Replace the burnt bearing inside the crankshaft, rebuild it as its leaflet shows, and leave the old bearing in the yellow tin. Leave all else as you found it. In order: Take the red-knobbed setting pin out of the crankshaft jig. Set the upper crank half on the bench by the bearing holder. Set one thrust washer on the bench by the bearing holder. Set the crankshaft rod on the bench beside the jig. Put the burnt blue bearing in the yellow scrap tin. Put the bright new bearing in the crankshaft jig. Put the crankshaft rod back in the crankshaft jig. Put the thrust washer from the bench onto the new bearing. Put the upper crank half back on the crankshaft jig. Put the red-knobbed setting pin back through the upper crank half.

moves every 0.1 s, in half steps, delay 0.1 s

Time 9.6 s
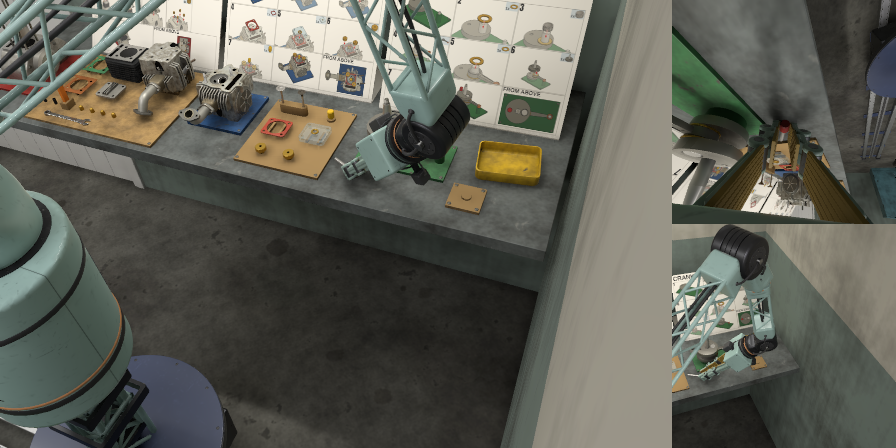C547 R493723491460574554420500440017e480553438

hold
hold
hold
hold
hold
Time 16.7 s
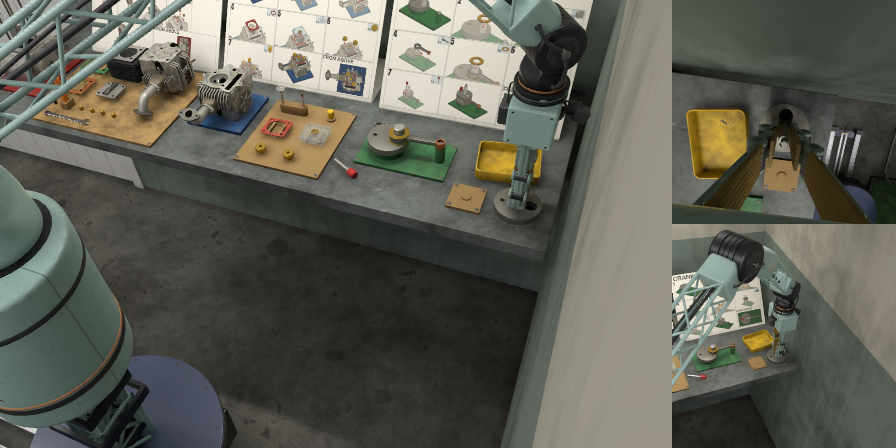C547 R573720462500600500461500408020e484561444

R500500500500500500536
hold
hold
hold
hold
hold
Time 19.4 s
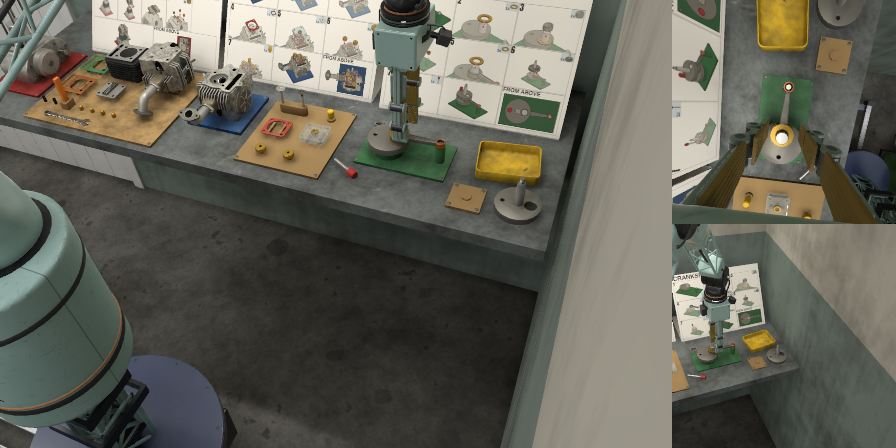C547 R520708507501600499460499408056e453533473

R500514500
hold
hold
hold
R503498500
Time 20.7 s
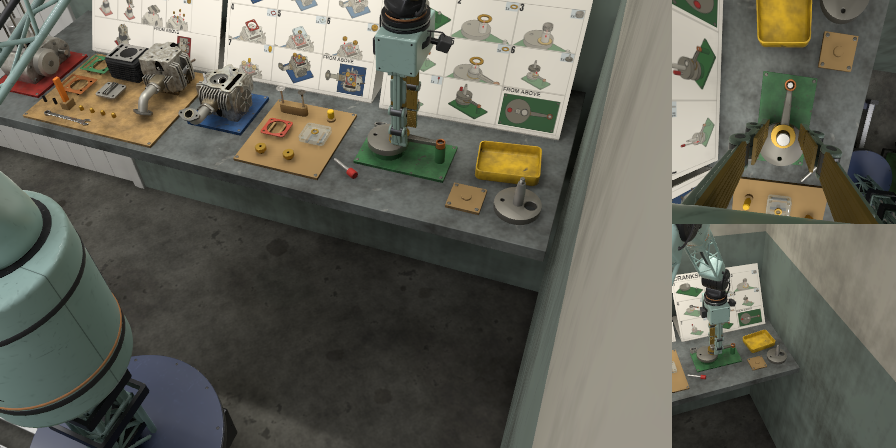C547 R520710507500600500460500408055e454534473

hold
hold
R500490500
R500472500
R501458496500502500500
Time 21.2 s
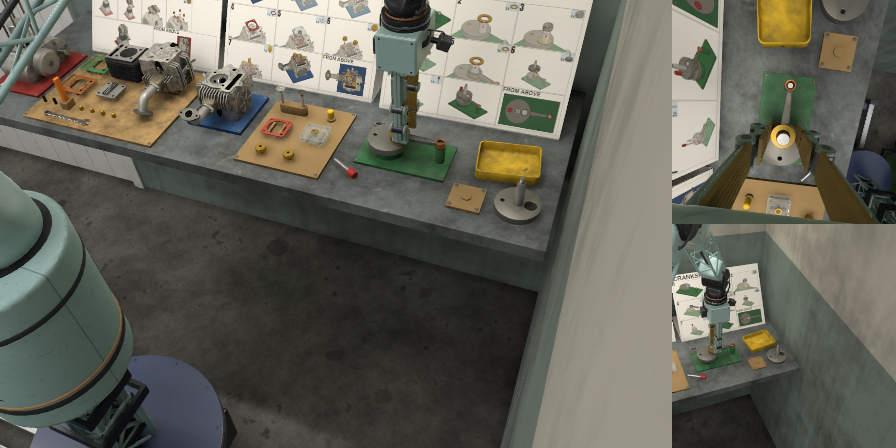C547 R520707507500600500461500408044e453532472

R505456491500508500500
R515466481500516500500
R525478471500528500500
R530492462499536501500
R531500461499540501500
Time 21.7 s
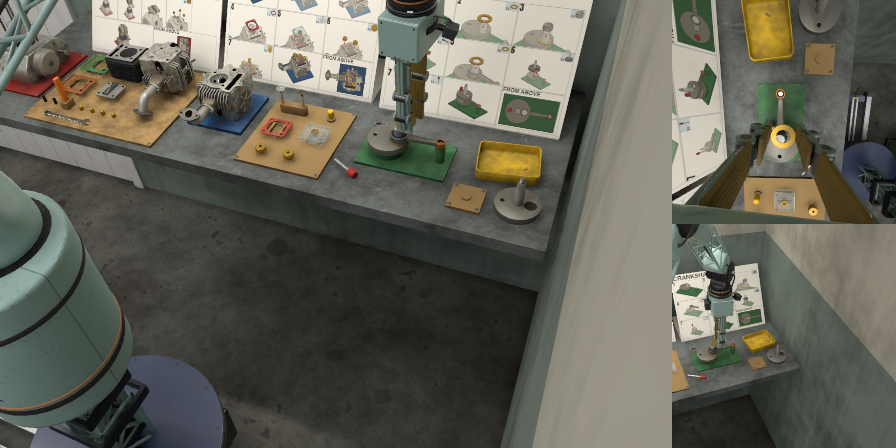C547 R524700502501600500447500415044e451528468

R533506459500540500500
R533512459500540497500
R533520459500540497500
R531528458499540499500
R531544458499540499500
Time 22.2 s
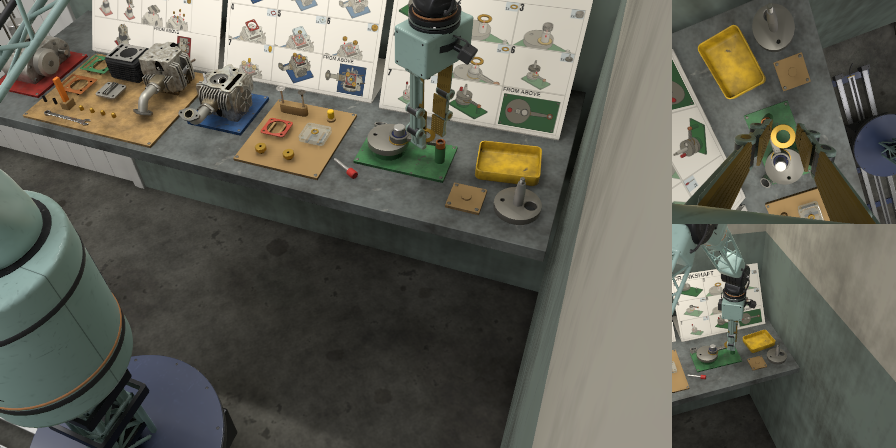C547 R532703492500600500420500439044e457531462

R533564459499538499500
R526574470500530497500
R515574481500518497500
R505558491500508497500
R501540499
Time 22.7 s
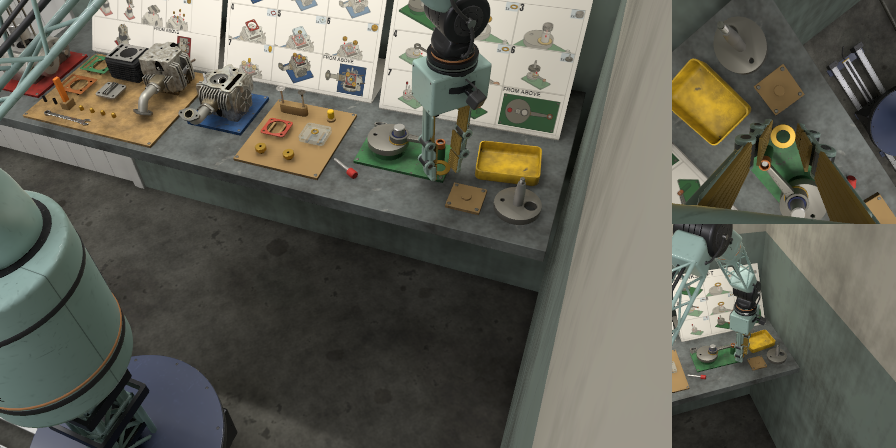C547 R538719484499600500407499462044e468542459

R497520500
hold
hold
hold
R501500501500500500512
hold
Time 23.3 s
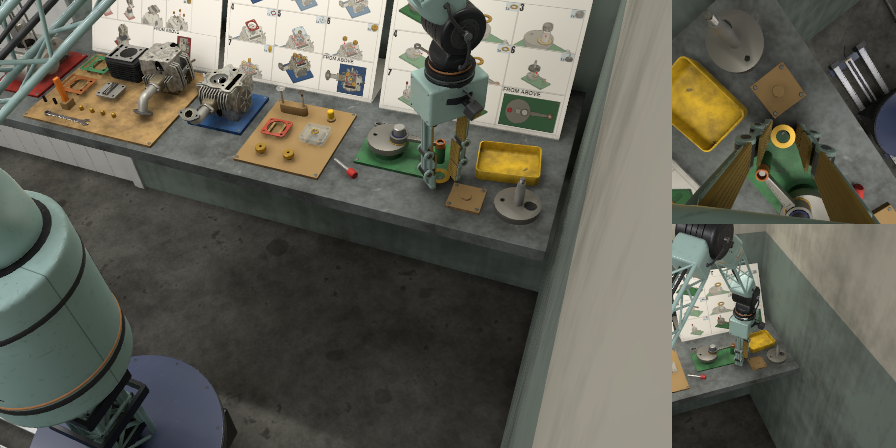C547 R538723484500600500407500462044e470546460

R500500500
hold
R500496500
R500480500
R500460500
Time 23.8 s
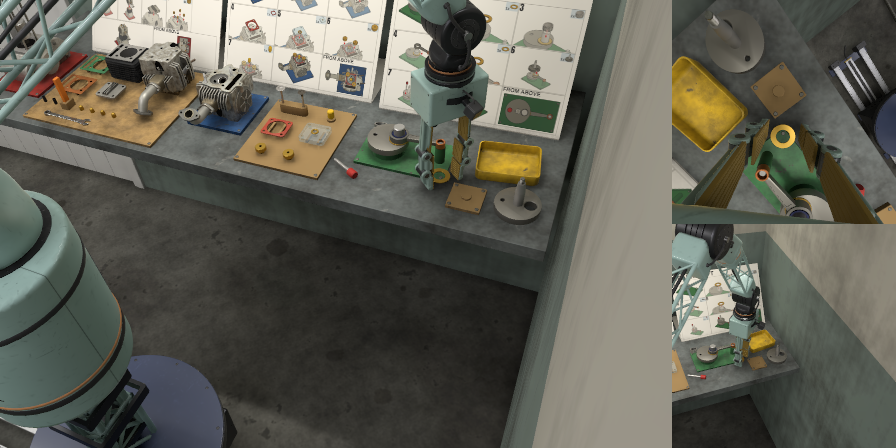C547 R538723484500600500407500462056e470545460

R500446500
R501444501
R497450506500494500500
R493458513499484501500
R487470523499474501500
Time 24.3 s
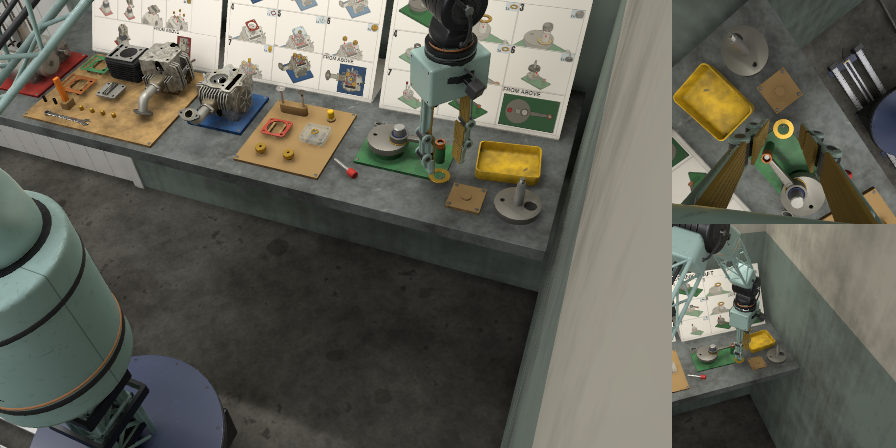C547 R538711484501600500408501461056e464538458

R483482530499466501500
R481490532500462500500
R481492535500462500500
R481496535501462501500
R481502535501462501500
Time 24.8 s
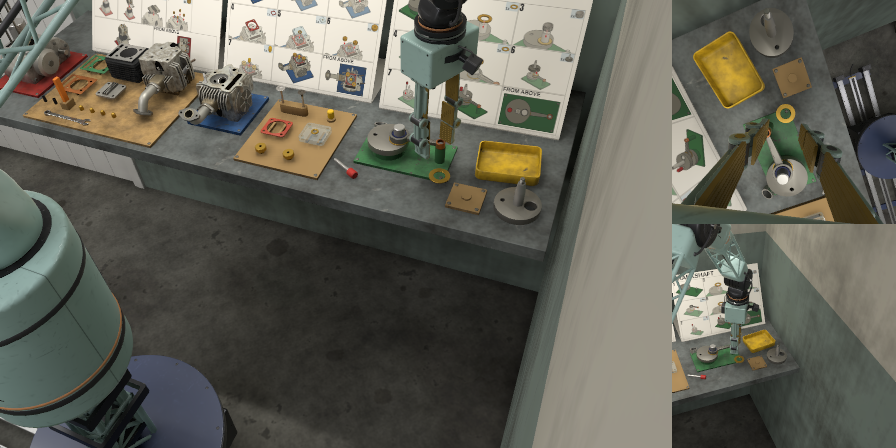C547 R534706491501600500423501436056e459534462

R483506533501462501500
R481508535500462500500
R481514532500464500500
R483520530501466501500
R487528523501474501500
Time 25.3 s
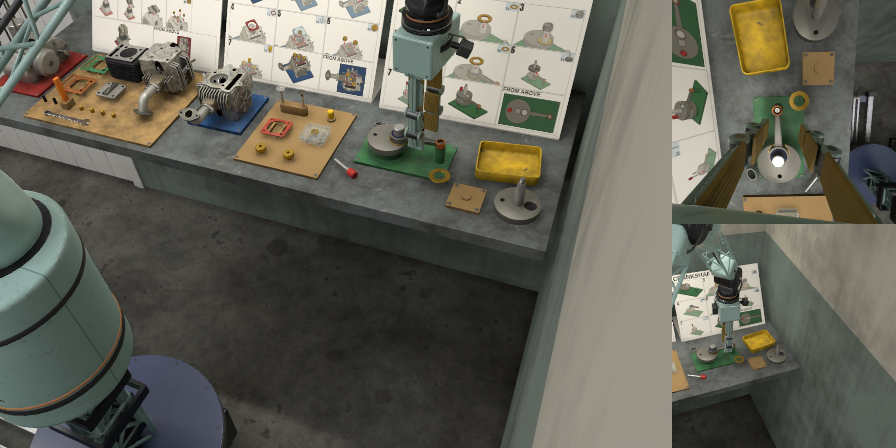C547 R529707500501600500449500414056e457534468

R491528516500484500500
R496520507
hold
R500500500501500501500
hold
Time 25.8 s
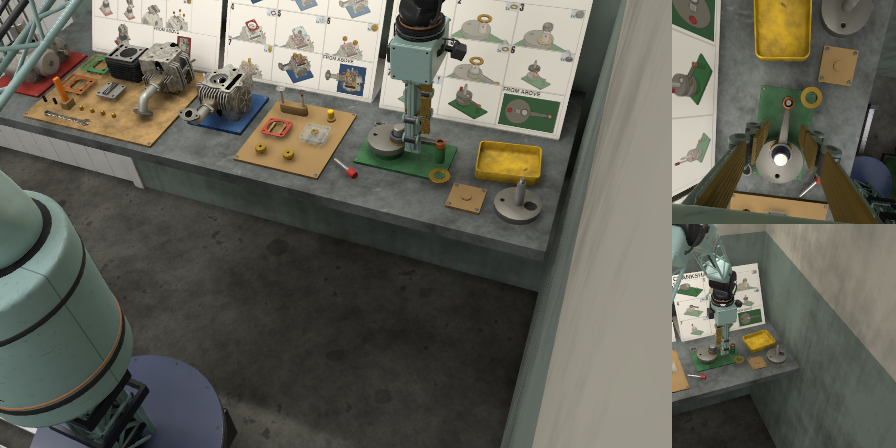C547 R527713504501600500461500408056e459538471

hold
R501500499500500500460
R501500499500500500460
R500500500500500500460
R500500500500500500460
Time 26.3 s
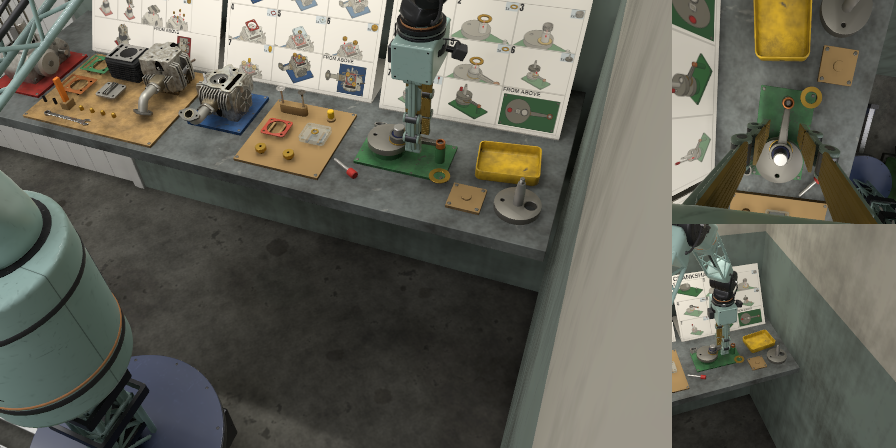C547 R527712504500600500461500408046e459538471

R500500500500500500468
hold
R500496500
R500480500
R500460500
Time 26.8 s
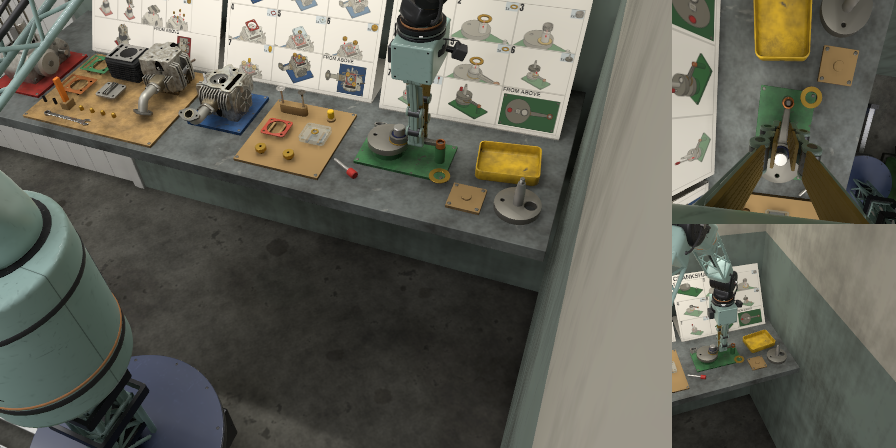C547 R527712504500600500461500408015e459538471

R499446499
R496448493500500500500
R479458470
R463474443
R448504421
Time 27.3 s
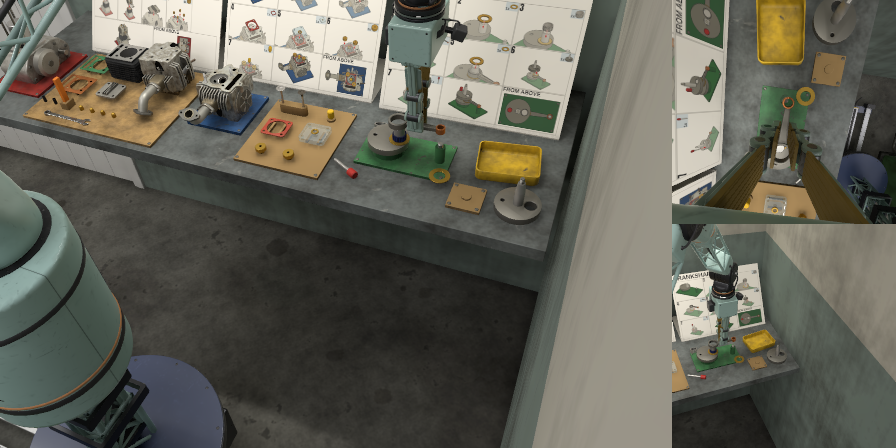C547 R525701501500600500461500408015e453530467

R444534414
R448568424
R461584442
R475588465
R488576483
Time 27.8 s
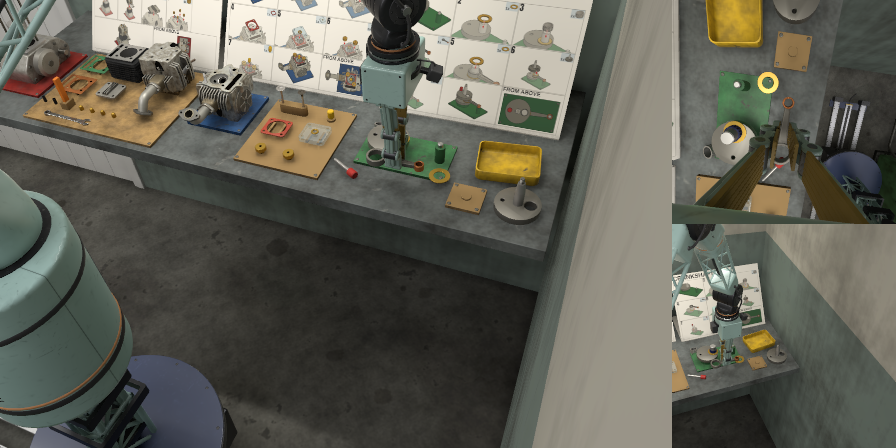C547 R513712483501600501461502408015e455527459

R496550496
R500530500
R500510500
hold
hold
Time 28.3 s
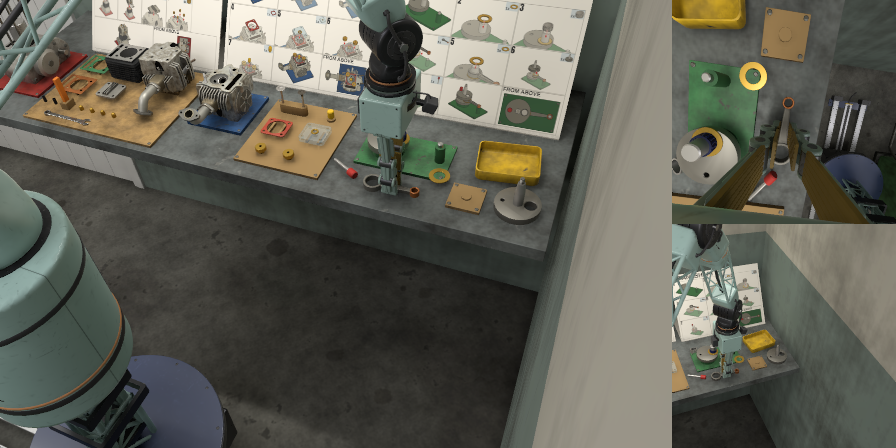C547 R512724480500600500461500408015e461535461

hold
R500500500500500500527
hold
hold
hold
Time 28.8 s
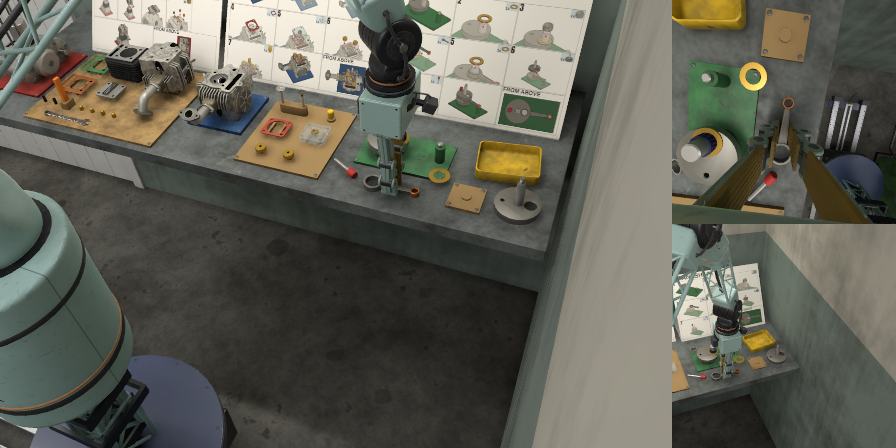C547 R512724480500600500461500408024e461535461

hold
hold
R500496500
R500478500
R500456503
R503428514
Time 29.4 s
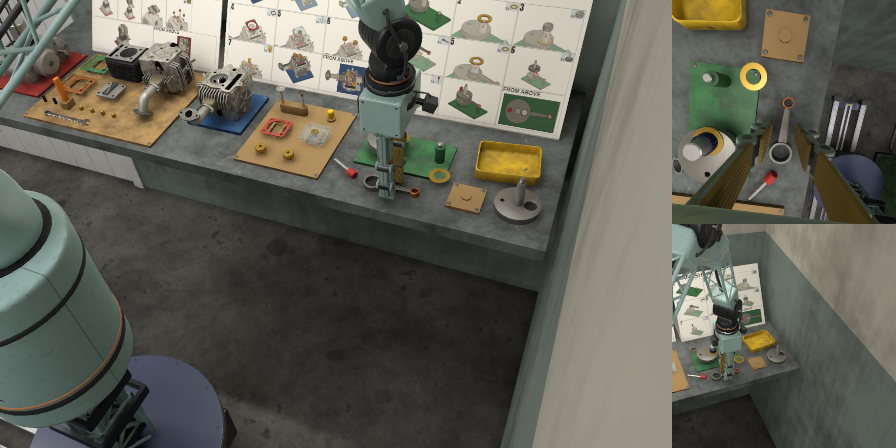C547 R512723480500600500461500408042e460534460

R507414531
R512414555
R516430573
R520456590
R521478594
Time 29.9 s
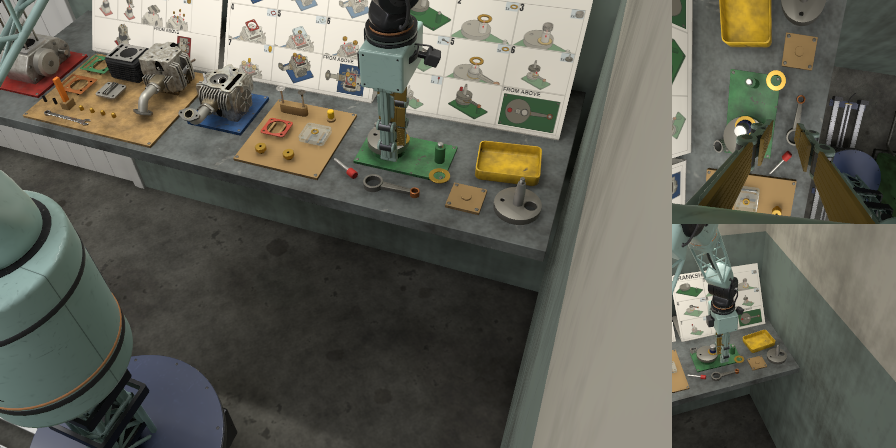C547 R514702493501600500461500408042e448524464

R517506582
R513528559
R508544529
R502548510
R499544501
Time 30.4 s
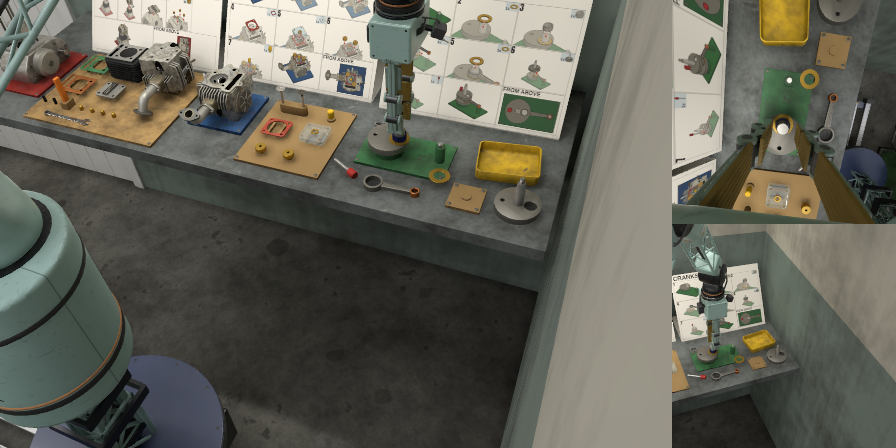C547 R518705508500600499461499408042e451530473

R500530500
R500516500
hold
hold
R499500499501500499479
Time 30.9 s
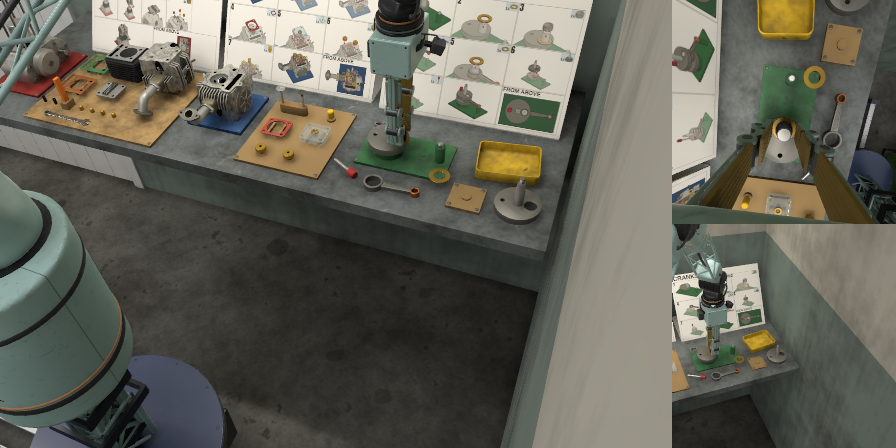C547 R517711508500600500461500408042e454534474

hold
R500500500
hold
R500496500
R500484500
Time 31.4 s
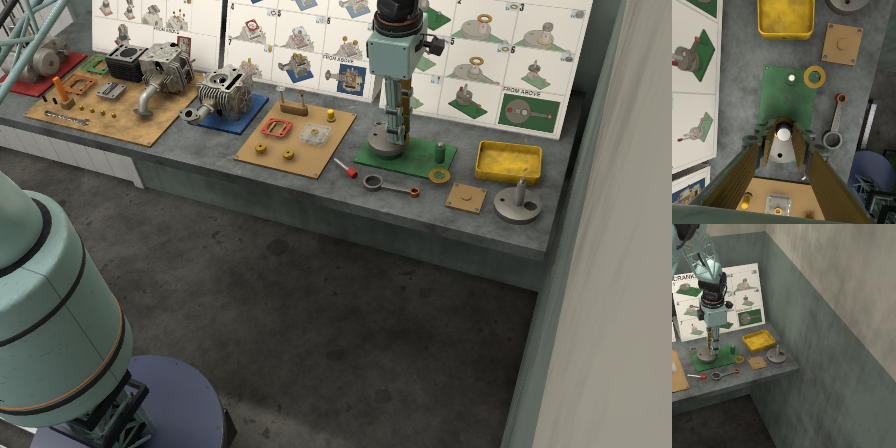C547 R517712508501600500461501408031e454533474

R500472500
R500476500
hold
hold
hold
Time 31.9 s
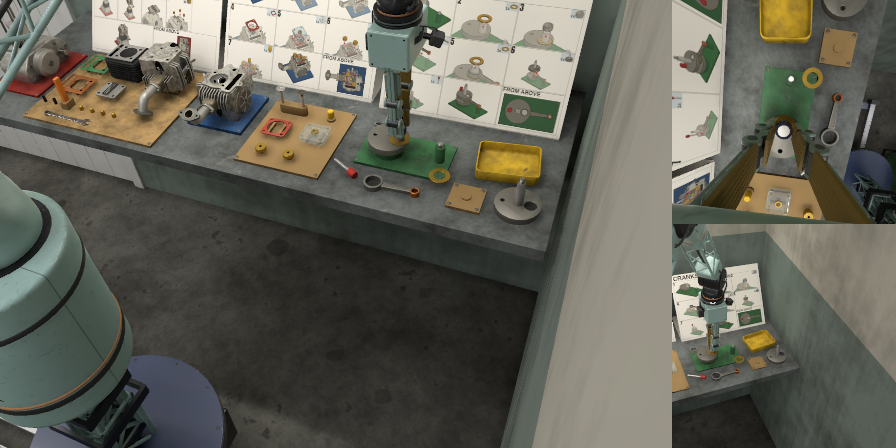C547 R517707508501600500461501408031e452531473

R500478500
R504458498
R524442492
R550450484499496501500
R581468478500492503500
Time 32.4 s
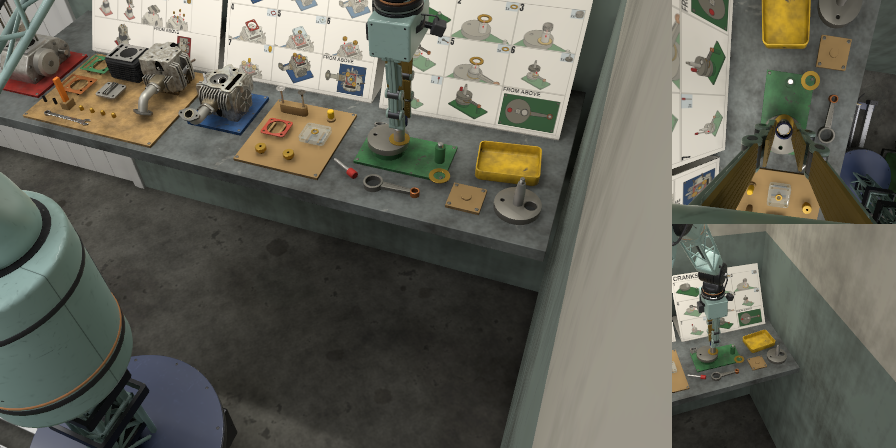C547 R520699507502600501462501408031e449527469

R604486471499492501500
R616506467500492500500
R618520465500492497500
R614532467501492496500
R609544468500492494500
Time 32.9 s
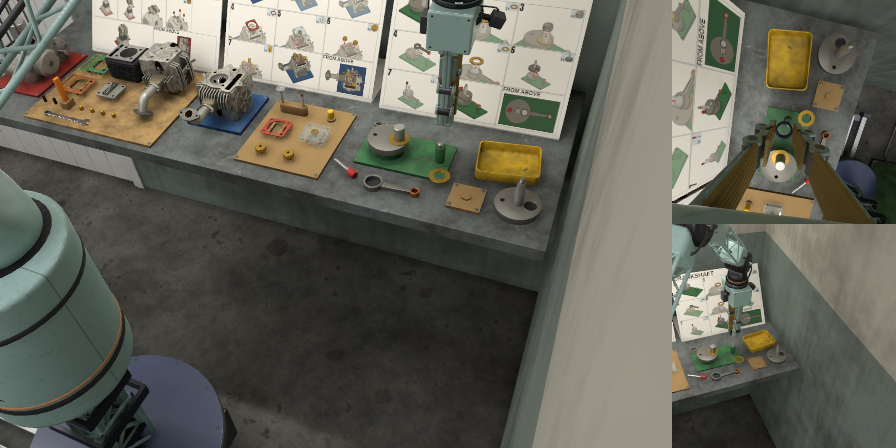C547 R544697500498600500468499405031e461538465

R600558470500494494500
R586566473500494494500
R563562480
R539548487
R518526495
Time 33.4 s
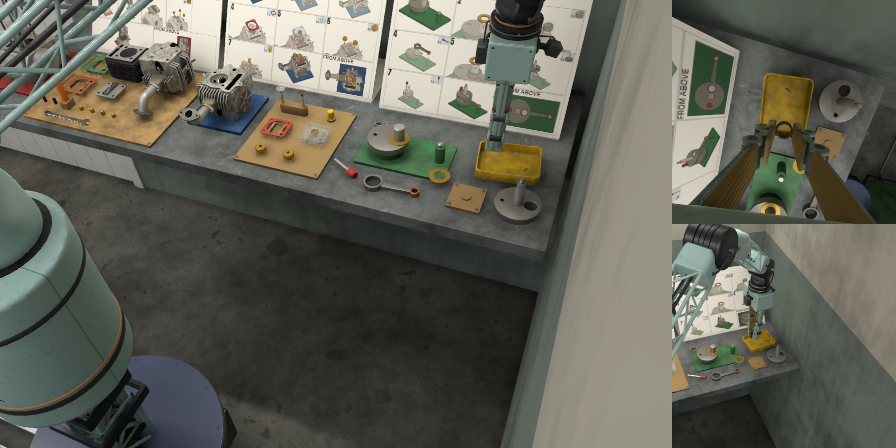C547 R568711493498600500473499404031e479560461

hold
hold
R500500500501500499500
R500502500
hold
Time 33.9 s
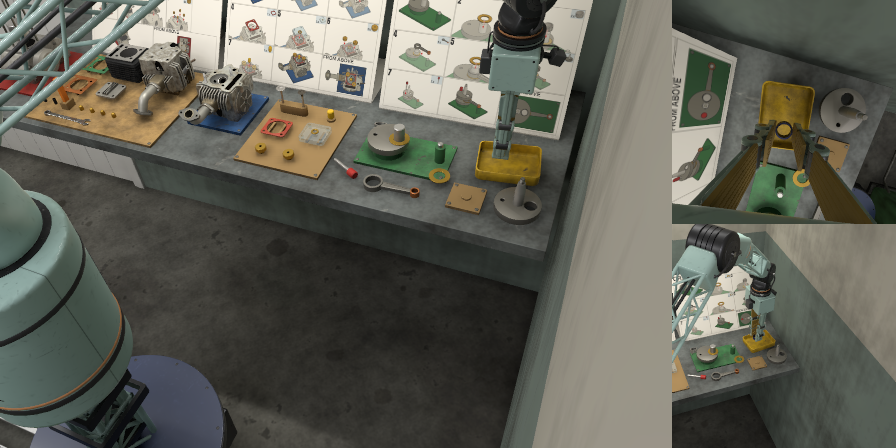C547 R569713493501600500473500404031e478560462

R500502500
R501510501
R503518503499500501500
R501530501
R500538500
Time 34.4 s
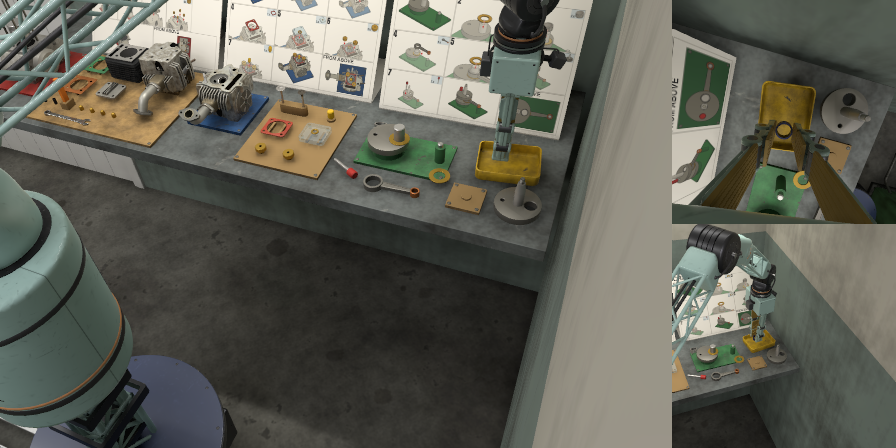C547 R570715493500600500473500404031e479561462

R500536500
R500526500
R500512500
hold
hold
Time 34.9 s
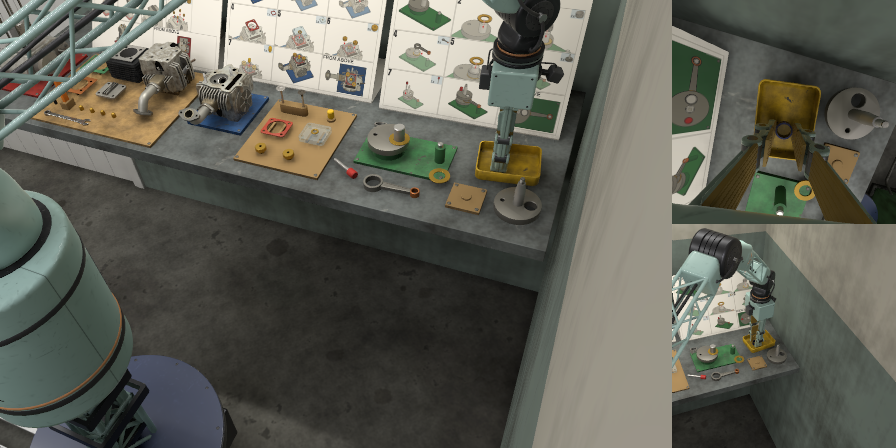C547 R570722493500600500473500404031e481566463

R500502500500500500511
hold
hold
hold
R500494500
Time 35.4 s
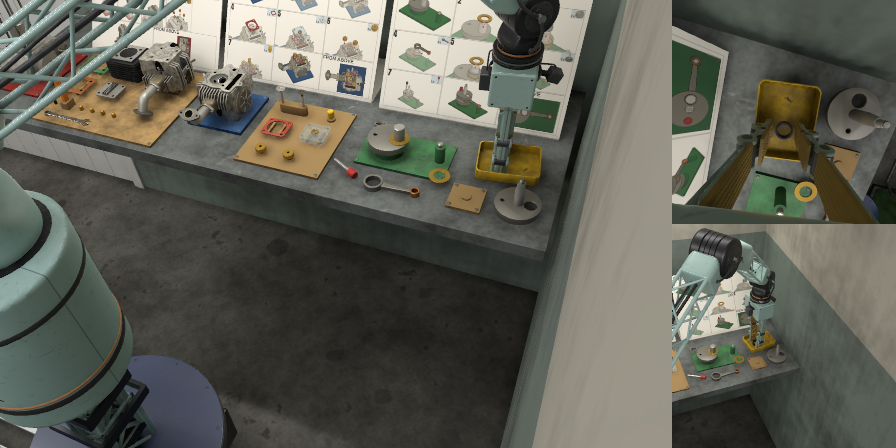C547 R570723493500600500473500404042e481566463

R500478500
R499460501499502499500
R489454509497512497500
R478460515494522497500
R467470521491532497500
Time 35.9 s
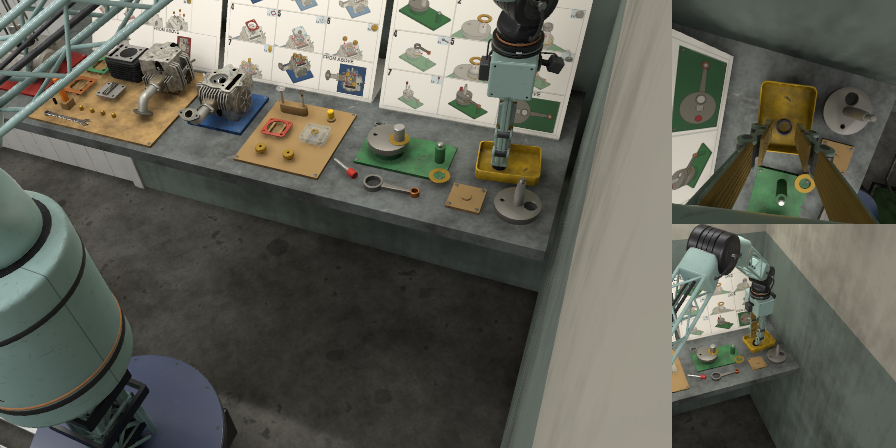C547 R569716494501600500470500405042e479561463

R464476524491536497500
R461484524489538498500
R461488527489538498500
R460490525489538498500
R460490525490538496500
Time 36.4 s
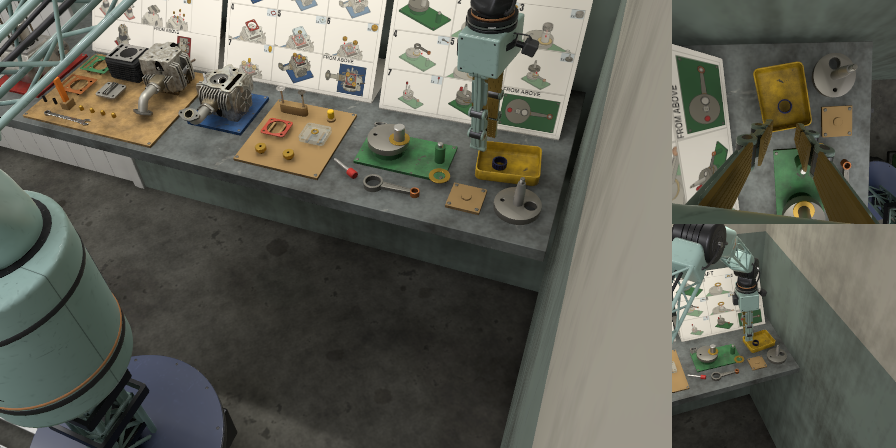C547 R560711500503600492442495419042e471554470

R460494525491538497500
R457494528490538499500
R460496528490538499500
R458496530489538498500
R458498527490538496500
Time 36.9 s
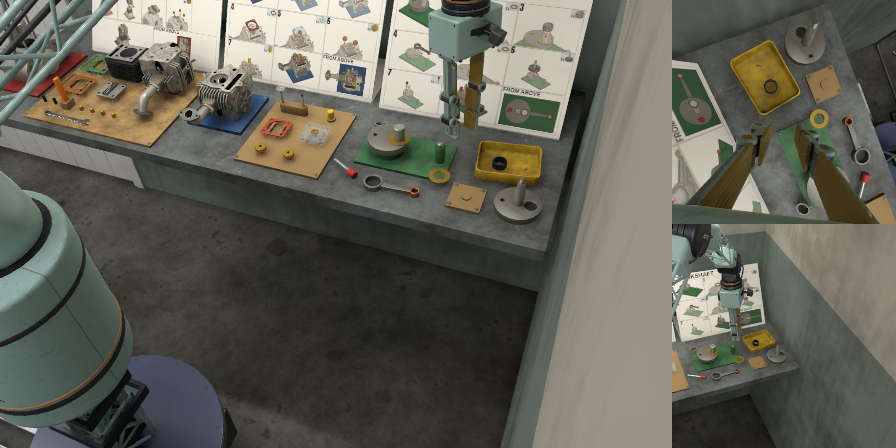C547 R549709506502599483417492444042e466551478

R456498527490538496500
R456498527491538497500
R456500530490538499500
R456502530490538499500
R453504530490540499500
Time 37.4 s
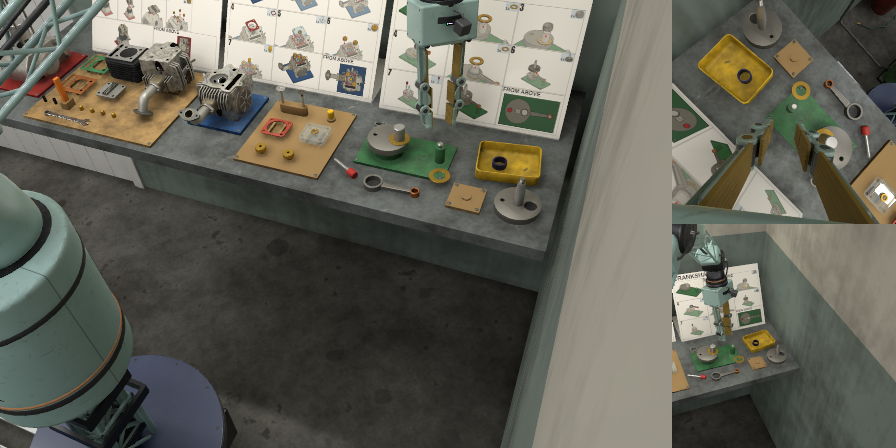C547 R538708513499597475403493476042e461552487

R451502531491540497500
R451504531490538496500
R449508534491538497500
R444510536491538497500
R442512536491538497500
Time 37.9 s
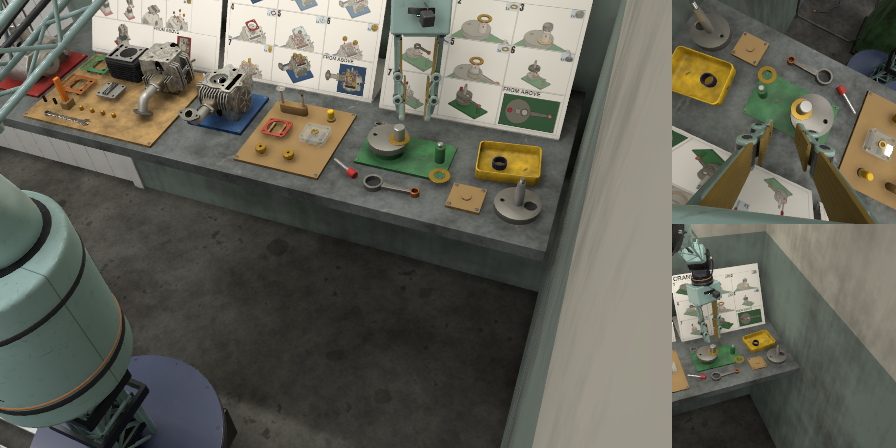C547 R525709522493595469401496511042e457554496

R438514540490536499500
R443516537493528499500
R450518533496518502500
R469520518499510501500
R489522509
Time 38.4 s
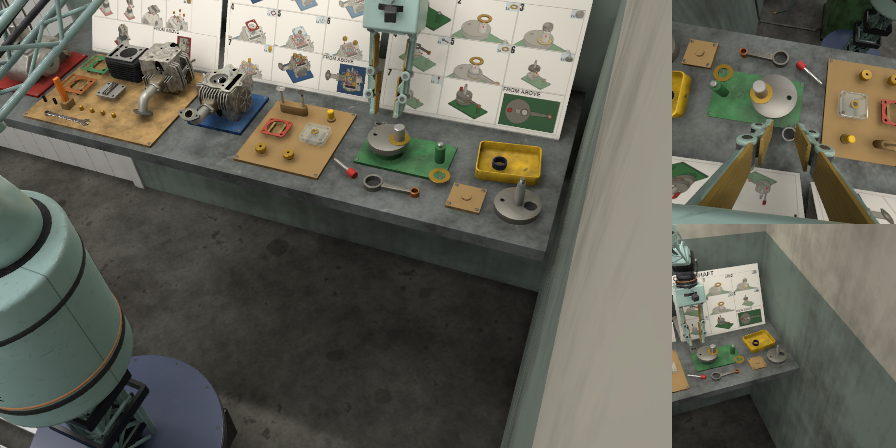C547 R511713531487593465407501538042e453557504

R499514501
hold
R500500500
hold
R500504500
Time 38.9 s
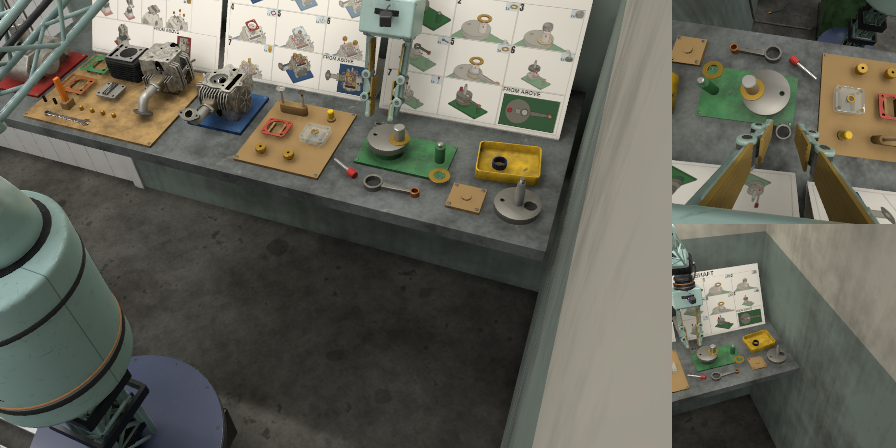C547 R509716532485593465408500540042e453559505

R500516500501500501500
R499532499
R500536497
R499528499
R500514500
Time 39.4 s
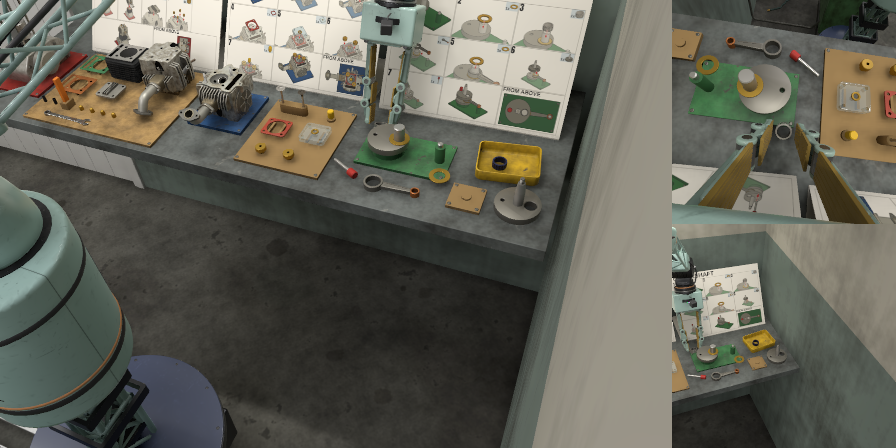C547 R509721532484593466408499540042e455562506

hold
hold
hold
hold
R500500500501500499479
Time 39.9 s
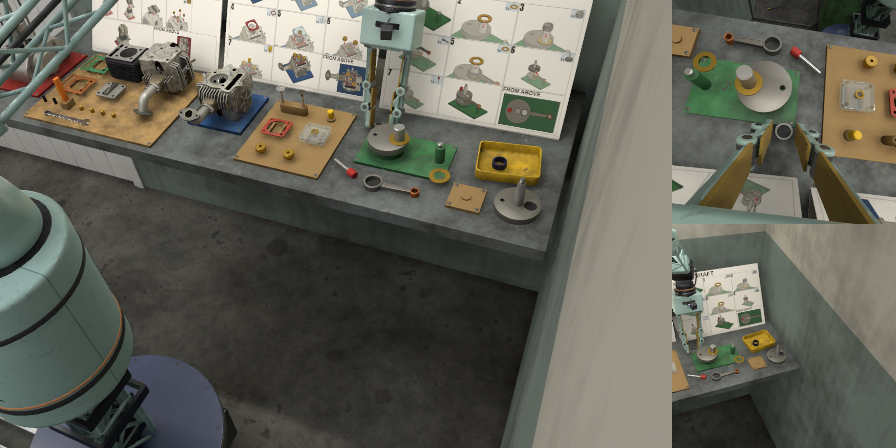C547 R509723532485593466408499540042e455563506

hold
hold
hold
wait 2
R500488500
R500466500
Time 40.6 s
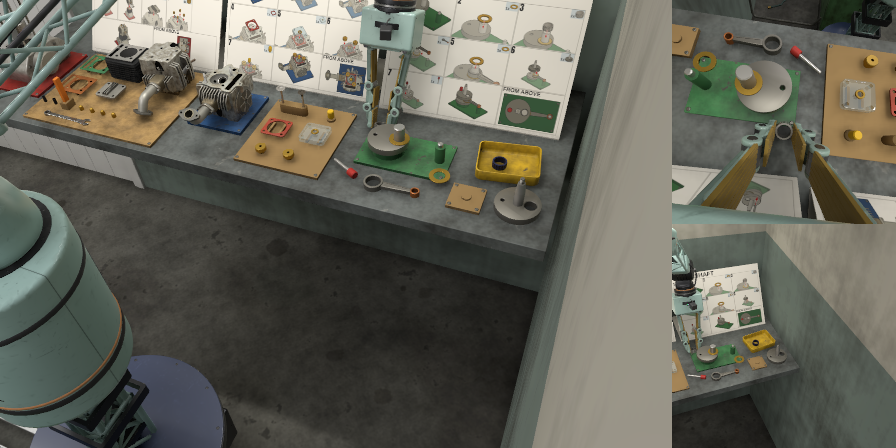C547 R509723532485593466408500540031e455563506

R500444500501498501500
R503432497501494501500
R504436490504486501500
R505448483509474503500
R508462477511466502500
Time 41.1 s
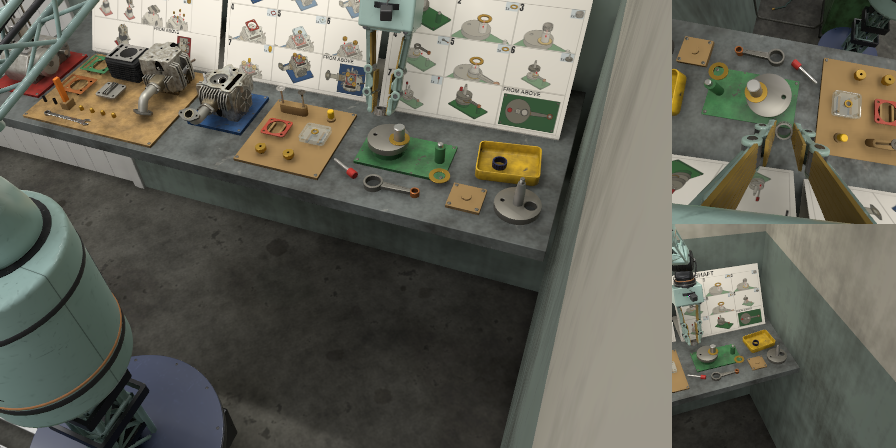C547 R510708530488594468405499533031e450550501

R509472476513464504500
R511480474514464502500
R511484474514462502500
R509486473516462501500
R509488473516462501500
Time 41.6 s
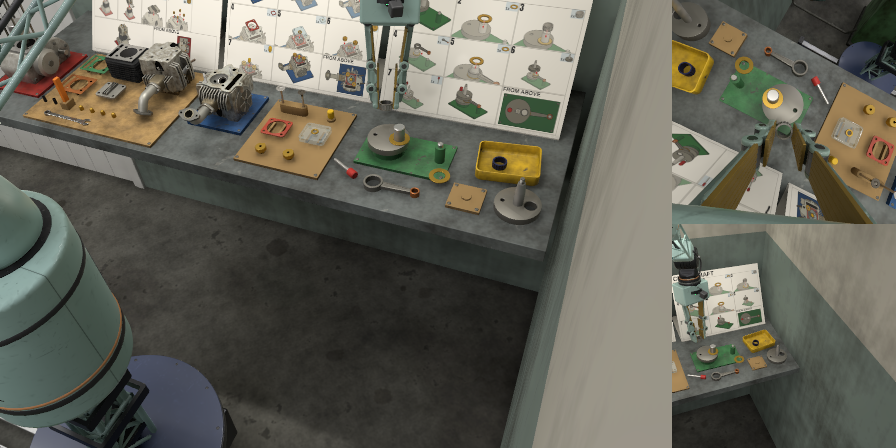C547 R512703525494597476400495503031e448541493

R508490471516462501500
R509494473514462502500
R510496471514464502500
R512498470514464502500
R509500467516464504500
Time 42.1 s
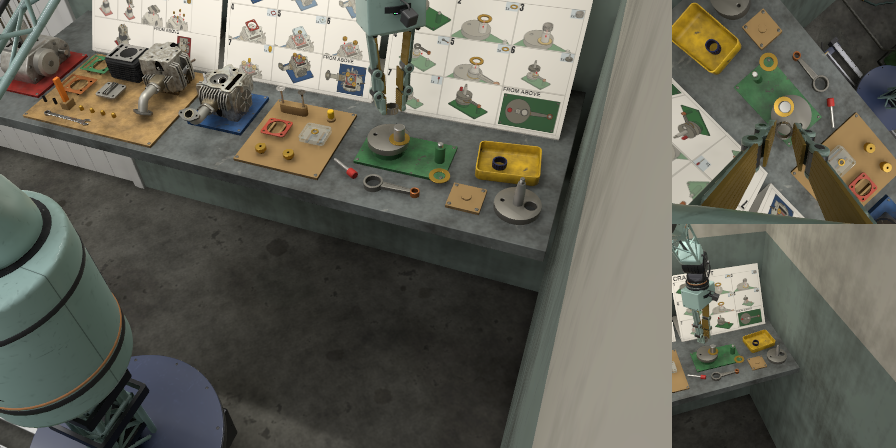C547 R514701518499599488405495468031e447532483

R512500467516464501500
R512504467513470501500
R510506469510478501500
R508508477504486501500
R504502487501494501500
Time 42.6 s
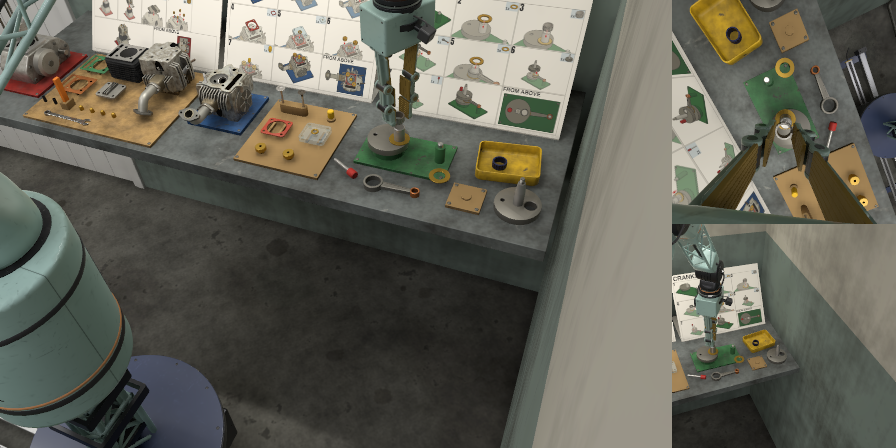C547 R517702509500600499418500442031e449528473

hold
hold
R500510500501500499500
R500518500
R499524499
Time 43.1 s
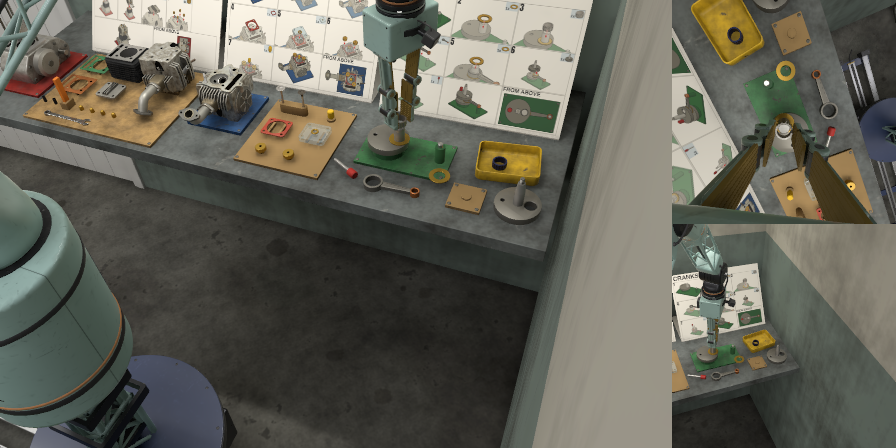C547 R517702508500600500420500440031e450529472

R500524500
R500526500
R500528500
R500524500
R500520500
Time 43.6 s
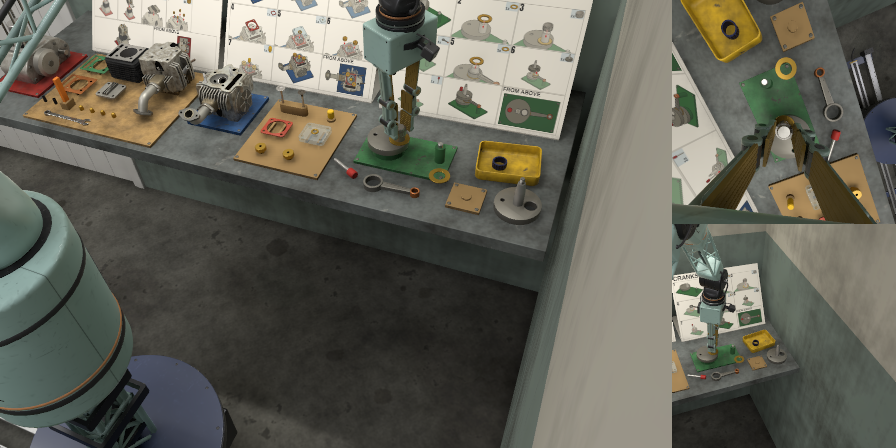C547 R517710508500600501420500440031e453533473

hold
hold
hold
R500502500500500500511
hold
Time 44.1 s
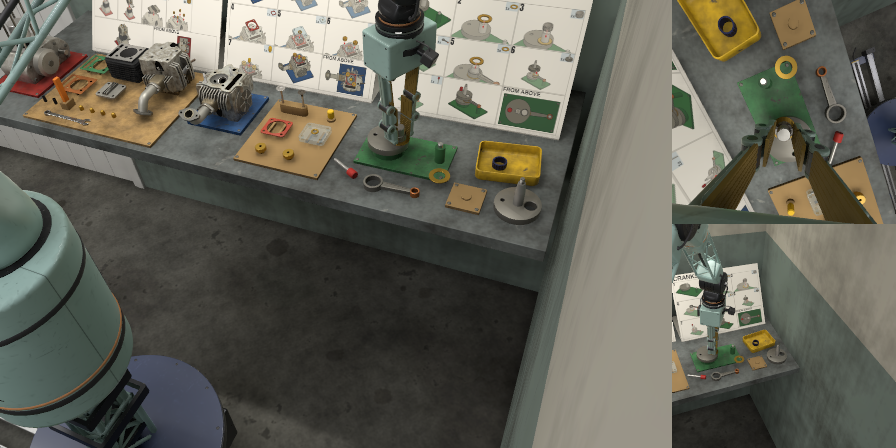C547 R517712508500600501420501440031e454534473

hold
hold
hold
hold
R500488500
R500470500
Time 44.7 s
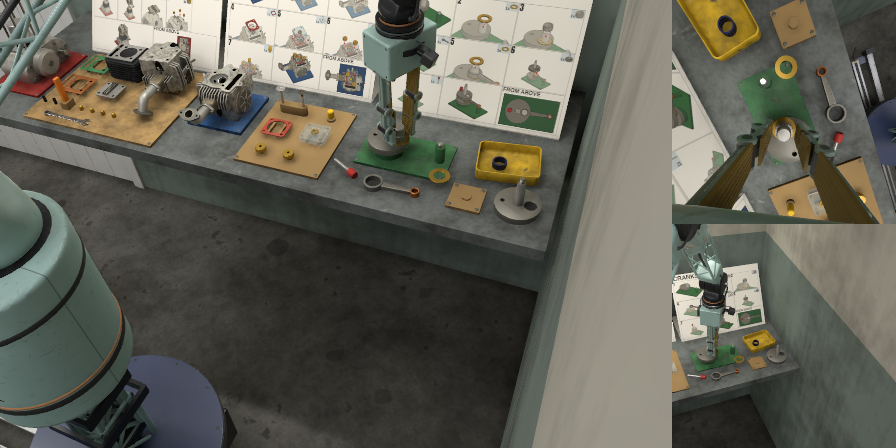C547 R517712508500600501420500440042e454534474

R500454497500496500500
R498452490500492500500
R495460479500486500500
R492474462500476500500
R489490451499468501500
